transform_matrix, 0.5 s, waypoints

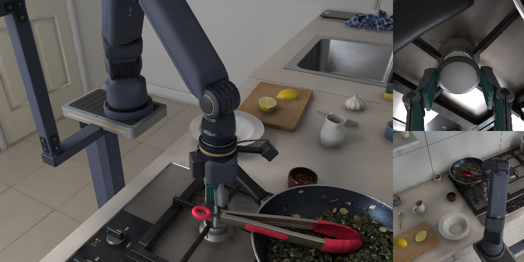R 483 -201 56, 0 0 -100, 68 -74 0, 53. Camera 702 -638 526, -43 73 -52, 86 50 -1
matrix: 0.737 0.676 -0.002 0.483 0.676 -0.737 -0.002 -0.201 -0.003 0.000 -1.000 0.056; gripper: 0.053

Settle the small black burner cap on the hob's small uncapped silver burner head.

matrix: 0.737 0.676 -0.002 0.484 0.676 -0.737 -0.002 -0.201 -0.003 0.000 -1.000 0.043; gripper: 0.044
